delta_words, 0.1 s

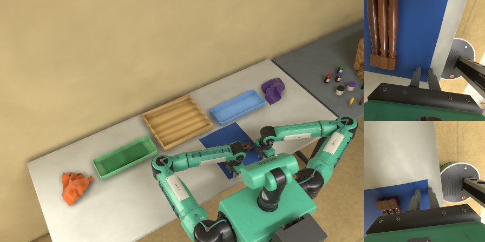R 405 1553 1024, 1 100 0, 48 -1 -87, 21. L 238 1553 930, 0 100 0, 52 0 -86, 20. Base. Camera 1566, -2 77 64, 100 2 0

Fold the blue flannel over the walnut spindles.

R down 3 tipaway 0 close 3 L down 2 B500500500
